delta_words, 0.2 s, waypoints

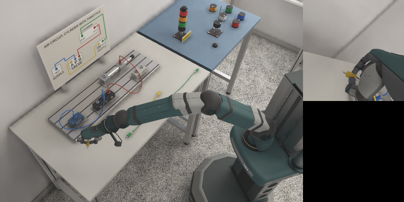R -286 1133 640, -32 95 3, -94 -31 -12, 1, tips 17 35 106, 18 57 109, 6 44 64. Base. Camera 2095, 0 79 61, 100 0 0

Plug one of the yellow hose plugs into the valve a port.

R up 21 away 50 tipaway 13 ccw 5 tipleft 4 close 1t503521487i505479484m500501499 B500500500
